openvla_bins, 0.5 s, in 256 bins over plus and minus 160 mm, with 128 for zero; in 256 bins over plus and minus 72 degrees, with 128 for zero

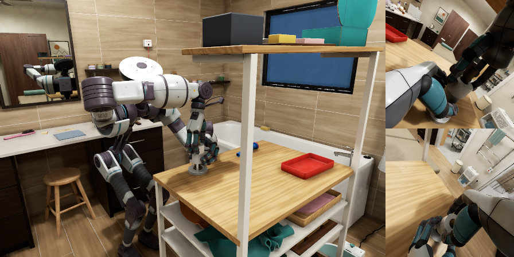R 27 82 1134, 11 90 43, -45 43 -78, 52, tips 22 22 153, 30 92 154, 6 95 155. L 27 137 1155, -56 60 -57, -78 -16 60, 48, tips 22 -20 153, 30 -87 155, 6 -90 154. Camera 519, -2 -96 -28

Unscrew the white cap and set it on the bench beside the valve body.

130 128 129 127 71 112 78 128 128 128 128 128 128 128 128 128 128 128 128 128 128 128 63 130 114 124 128 138 124 128 134 126
